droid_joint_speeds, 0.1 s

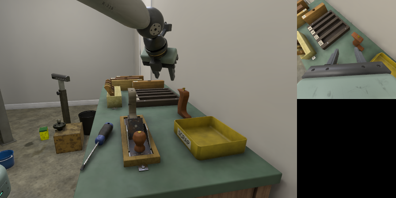R joints 0 28 29 85 18 36 -43, 640 311 179, 37 57 -74, 81 -59 -5, 50. Torso joints 419. Camera 464 -307 287, 17 94 -30, 98 -18 0

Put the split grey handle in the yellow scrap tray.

[0.74, -0.08, 0.68, 0.43, 0.47, 0.11, -1.17, 0.54, 0.000]
